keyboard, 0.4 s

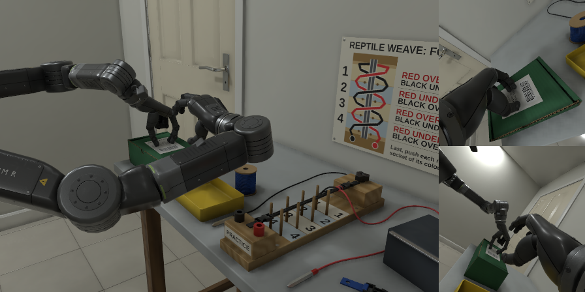R -81 249 825, -48 56 68, -37 -83 42, 60, tips 15 10 124, 24 84 125, 7 84 125, -10 40 66, -21 39 60. L -165 351 1014, 3 100 1, -82 3 -58, 30, tips 15 -24 124, 24 -69 126, 6 -70 125, -10 -40 66, -21 -39 60. Base. Camera 440, 0 34 94, 100 1 0

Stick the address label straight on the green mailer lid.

L> a17 r10 w26
